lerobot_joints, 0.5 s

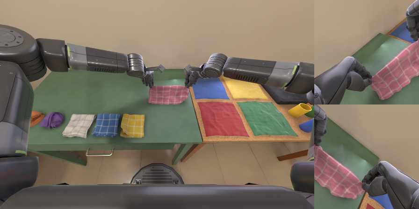R joints 98 46 -108 99 65 -48 59, 551 -178 974, -2 11 -99, 99 15 0, 0, tips 14 39 124, 20 51 126, 4 50 125, -12 47 122, -28 49 109. L joints 106 22 -119 93 65 -46 80, 553 34 974, -2 -11 -99, -99 16 0, 0, tips 15 -38 125, 22 -49 125, 5 -48 125, -13 -47 122, -28 -49 109. Torso joints 333. Base. Head 0 52. Camera 76 -1 1416, 60 0 -80, 0 -100 0
{"right_j1.pos": 97.8, "right_j2.pos": 46.5, "right_j3.pos": -107.7, "right_j4.pos": 99.3, "right_j5.pos": 64.7, "right_j6.pos": -48.1, "right_j7.pos": 58.9, "right_grip.pos": 0, "right_thumb_x.pos": 14.5, "right_thumb_y.pos": 38.6, "right_thumb_z.pos": 124.0, "right_index_x.pos": 19.9, "right_index_y.pos": 51.3, "right_index_z.pos": 125.7, "right_middle_x.pos": 4.2, "right_middle_y.pos": 50.3, "right_middle_z.pos": 125.1, "right_ring_x.pos": -12.1, "right_ring_y.pos": 47.2, "right_ring_z.pos": 121.6, "right_little_x.pos": -28.0, "right_little_y.pos": 49.4, "right_little_z.pos": 109.2, "left_j1.pos": 105.8, "left_j2.pos": 22.4, "left_j3.pos": -119.1, "left_j4.pos": 93.4, "left_j5.pos": 65.1, "left_j6.pos": -45.7, "left_j7.pos": 79.6, "left_grip.pos": 0, "left_thumb_x.pos": 15.2, "left_thumb_y.pos": -37.9, "left_thumb_z.pos": 124.9, "left_index_x.pos": 22.1, "left_index_y.pos": -49.1, "left_index_z.pos": 125.3, "left_middle_x.pos": 4.7, "left_middle_y.pos": -48.2, "left_middle_z.pos": 125.1, "left_ring_x.pos": -12.8, "left_ring_y.pos": -47.2, "left_ring_z.pos": 121.6, "left_little_x.pos": -28.0, "left_little_y.pos": -49.2, "left_little_z.pos": 109.4, "t1.pos": 332.6, "forward.pos": 0.0, "left.pos": 0.0, "turn_left.pos": 0.0, "pan.pos": 0.0, "tilt.pos": 51.9}

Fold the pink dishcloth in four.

{"right_j1.pos": 100.9, "right_j2.pos": 49.6, "right_j3.pos": -106.0, "right_j4.pos": 102.6, "right_j5.pos": 69.2, "right_j6.pos": -50.3, "right_j7.pos": 56.0, "right_grip.pos": 0, "right_thumb_x.pos": 18.8, "right_thumb_y.pos": 67.1, "right_thumb_z.pos": 110.3, "right_index_x.pos": 19.5, "right_index_y.pos": 33.6, "right_index_z.pos": 117.4, "right_middle_x.pos": 4.7, "right_middle_y.pos": 43.0, "right_middle_z.pos": 120.9, "right_ring_x.pos": -12.0, "right_ring_y.pos": 47.9, "right_ring_z.pos": 121.4, "right_little_x.pos": -27.8, "right_little_y.pos": 49.9, "right_little_z.pos": 109.1, "left_j1.pos": 109.8, "left_j2.pos": 24.0, "left_j3.pos": -117.9, "left_j4.pos": 96.8, "left_j5.pos": 69.2, "left_j6.pos": -46.7, "left_j7.pos": 78.1, "left_grip.pos": 0, "left_thumb_x.pos": 18.4, "left_thumb_y.pos": -69.9, "left_thumb_z.pos": 109.2, "left_index_x.pos": 18.5, "left_index_y.pos": -30.8, "left_index_z.pos": 116.4, "left_middle_x.pos": 5.0, "left_middle_y.pos": -40.2, "left_middle_z.pos": 120.9, "left_ring_x.pos": -12.8, "left_ring_y.pos": -47.1, "left_ring_z.pos": 121.6, "left_little_x.pos": -27.9, "left_little_y.pos": -49.2, "left_little_z.pos": 109.4, "t1.pos": 333.7, "forward.pos": 0.2, "left.pos": 0.0, "turn_left.pos": 0.0, "pan.pos": -0.1, "tilt.pos": 51.9}
